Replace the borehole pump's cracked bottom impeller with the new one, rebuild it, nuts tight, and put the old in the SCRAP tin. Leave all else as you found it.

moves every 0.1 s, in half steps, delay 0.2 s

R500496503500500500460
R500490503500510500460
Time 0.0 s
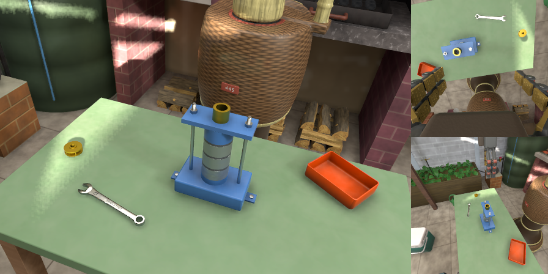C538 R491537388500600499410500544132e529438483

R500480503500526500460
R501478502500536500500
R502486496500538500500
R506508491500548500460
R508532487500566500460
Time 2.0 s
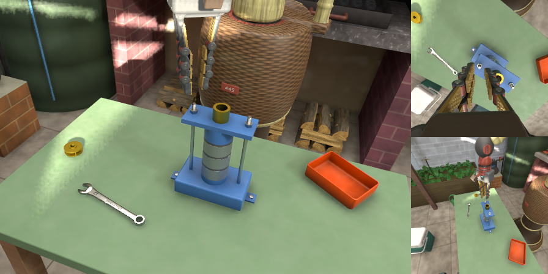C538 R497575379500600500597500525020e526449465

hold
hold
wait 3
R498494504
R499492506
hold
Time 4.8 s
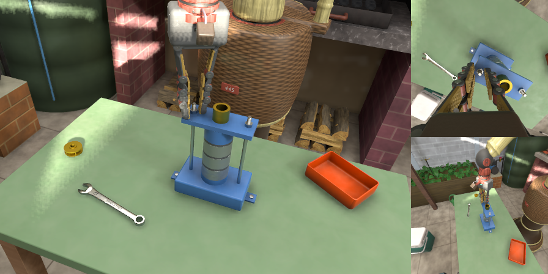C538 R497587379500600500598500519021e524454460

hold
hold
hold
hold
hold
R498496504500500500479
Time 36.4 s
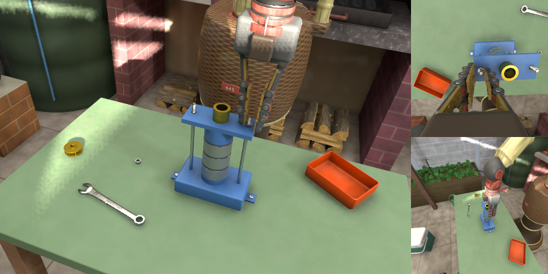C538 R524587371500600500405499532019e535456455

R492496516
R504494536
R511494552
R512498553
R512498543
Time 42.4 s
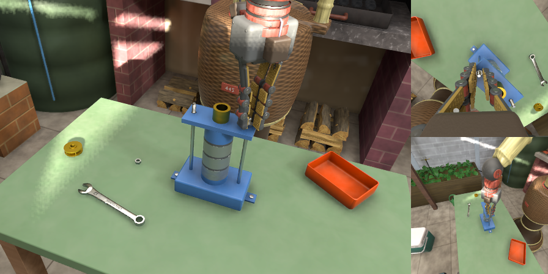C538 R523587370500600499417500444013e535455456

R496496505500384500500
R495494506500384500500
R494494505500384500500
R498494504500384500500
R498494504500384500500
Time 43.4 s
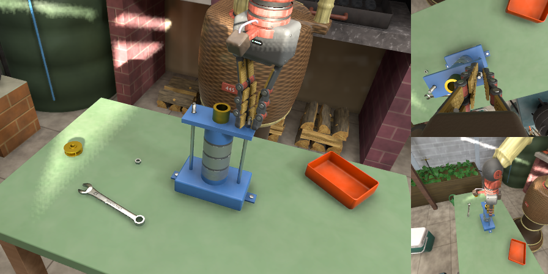C538 R523587371500600501584500446013e535456456

R500496503500500500500
hold
hold
hold
R496496501498500501510
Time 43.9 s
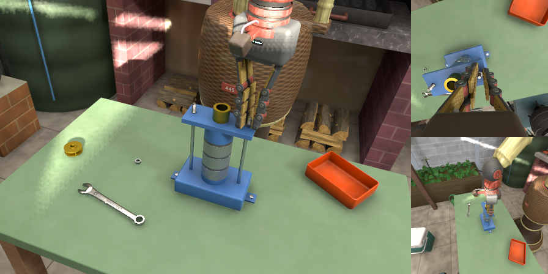C538 R523587371501600501585500447012e535456456

R494494499498508501508
R494494499498548501500
R494496499498592501500
R494496499498612501500
R496496501500616503500
R497496502501618502500
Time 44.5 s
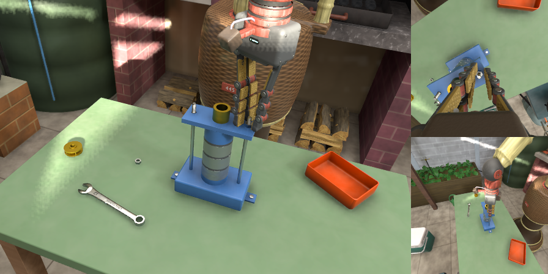C538 R523587371500600500571500429020e535456456

R498498504500618500500
R500498503500616500500
R501496504501614502500
R500496503501614502500
R500496503498614501500
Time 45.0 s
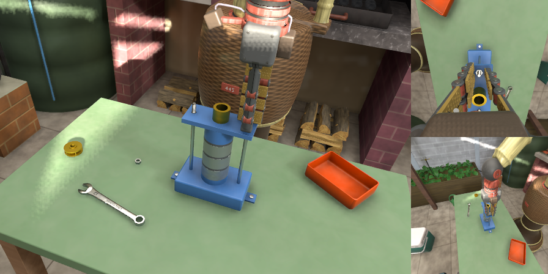C538 R522587370500600500462500407021e534456456

R500496503498614501500
R498496504500616500500
R500496503500616500500
R500498503500614500500
R500498503500614500500
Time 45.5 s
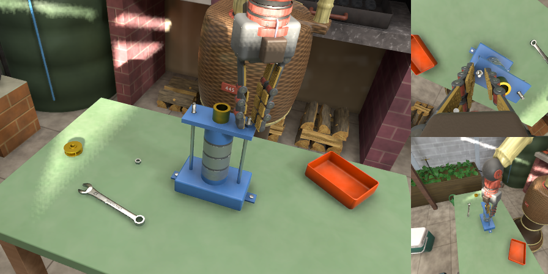C538 R523587370500600500401500488021e535456456

R498496504500616500500
R498496504500616500500
R500496503500614500500
R500496503500614500500
R500496503500614500500
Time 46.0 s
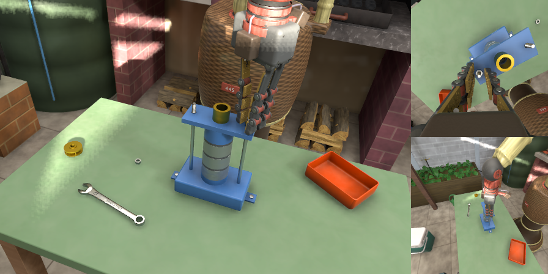C538 R522587370500600500441500581021e535456456

R500496503498614501500
R500498503498616501500
R500498503500616500500
R500496503500614500500
R500496503500614500500
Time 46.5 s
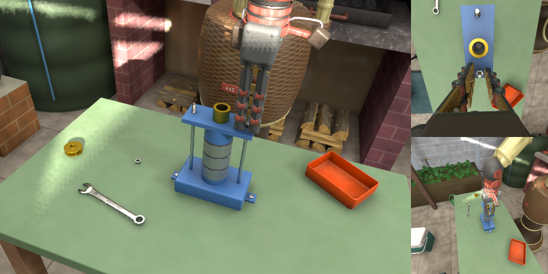C538 R523587370500600499542501591021e535456456

R500496503500608500488
R498496504500568500500
R498496504500524500500
R500496503500504500500
hold
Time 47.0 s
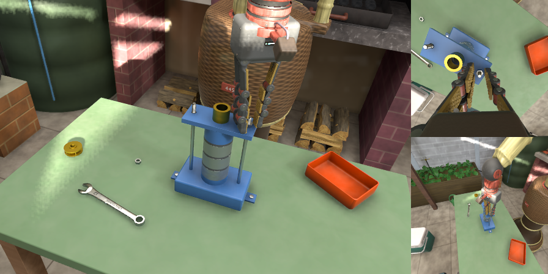C538 R523587370500600500598500522021e535456456

hold
hold
hold
R497496502500492500500
R497496502500452500497
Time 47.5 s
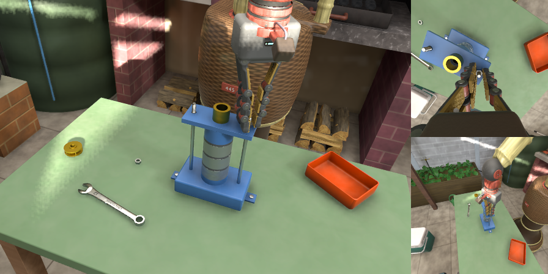C538 R523587370500600500598500520012e535456456

R497496502498410501505
R497496502498388501500
R497496502500384500500
R497496502500384500500
R498496501499382498500
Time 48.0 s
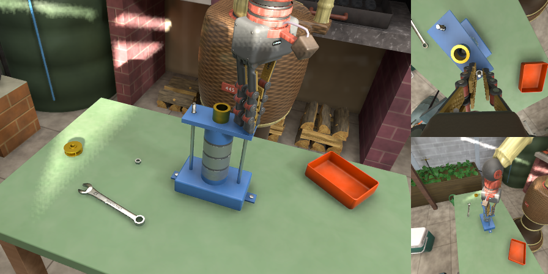C538 R523587370500600500574500568012e535456456

R500496500499382498500
R498496501500384500500
R497496502500384500500
R500496503499384498500
R500496503499384498500
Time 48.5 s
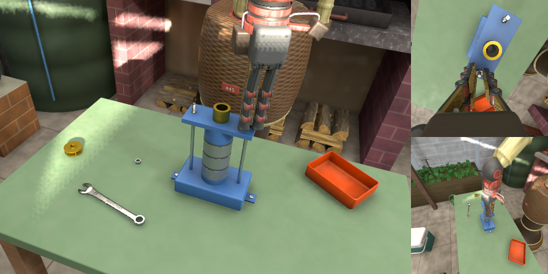C538 R523587370500600500476500597012e535456456

R501494504500384500500
R502494506500384500500
R502494509500384500500
R499494508499384498500
R498494504502384499500
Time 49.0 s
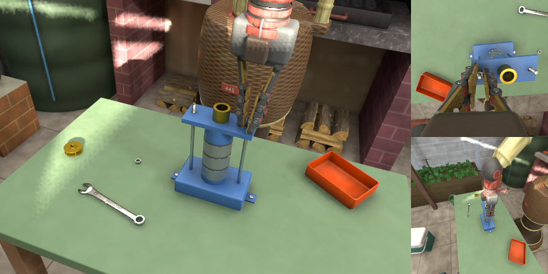C538 R523587370500600500404500527013e535456456

R500494503502386499500
R500496503500384500500
R500496503500384500500
R498496504500384500500
R498496507500384500500
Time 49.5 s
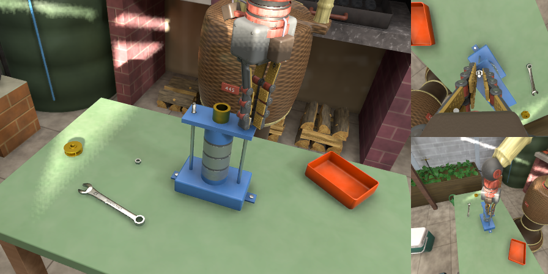C538 R523587370500600500429500429012e534456456

R495494506500384500500
R494494505500384500500
R492494503500384500500
R494494502498384501500
R498494504498392501500
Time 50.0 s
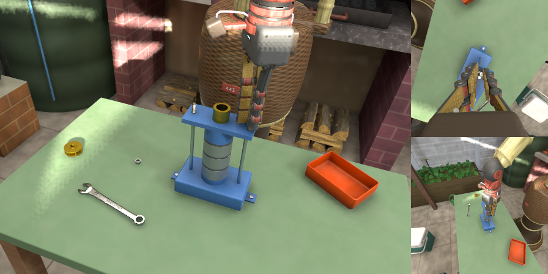C538 R523587371500600500527500404013e535456456

R496494505500432500500
R496494505500474500500
hold
hold
R500496503500500500500
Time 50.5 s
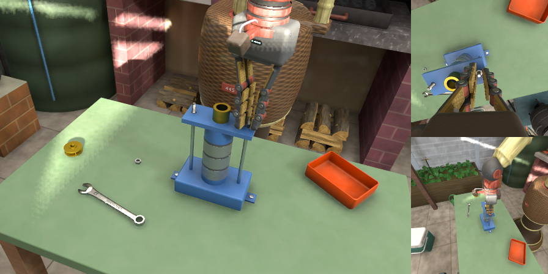C538 R523587370501600500584499446012e534456456

hold
hold
hold
R498496504500500500510
R498496504501508502509
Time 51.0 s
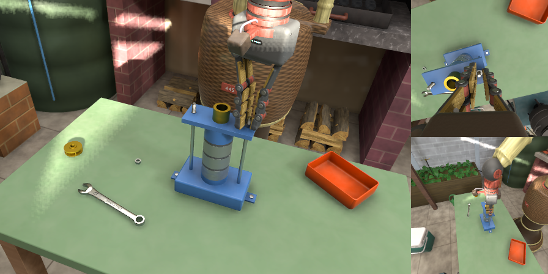C538 R523587370500600499585499447012e535456456

R498496504501548502500
R498496504500590500500
R498498504500610500500
R498498504500614500500
R500498503501614502500
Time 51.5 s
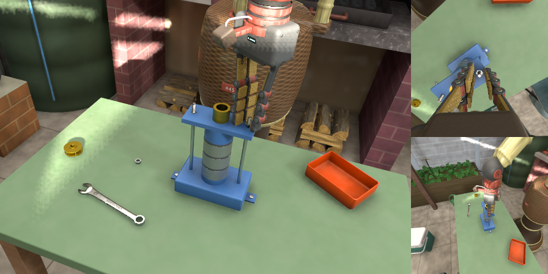C538 R523587370500600500554500416021e535456456

R500496503501614502500
R500496503498614501500
R500496503498616501500
R500496503500616500500
R500496503500614500500
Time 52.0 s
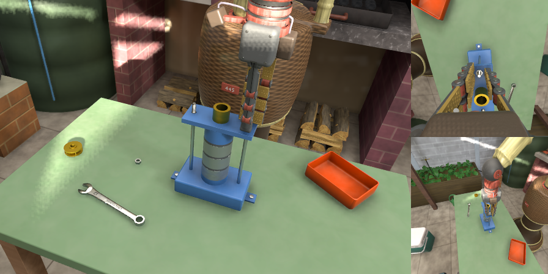C538 R523587370500600500453499412021e535456456

R500498503500614500500
R500498503500614500500
R500496503500614500500
R498496504500614500500
R498496504500614500500
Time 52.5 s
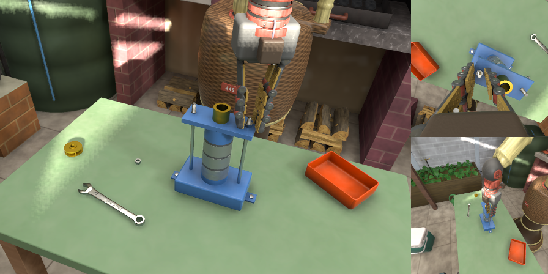C538 R523587370500600500400500497021e535456456

R500496503500616500500
R500496503500616500500
R500496503500614500500
R500498503501614502500
R500496503501614502500
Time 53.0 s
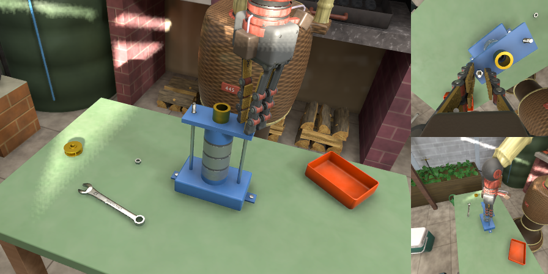C538 R523587370500600500440500580021e535456456

R500496503498614501500
R498496504498614501500
R498498504500614500500
R500496503500614500500
R500496503500616500500
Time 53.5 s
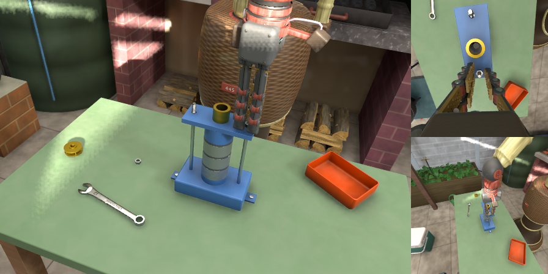C538 R523587370500600500540500592021e535456456

R500496503498608501488
R500498503498568501500
R500496503500524500500
R500496503
hold
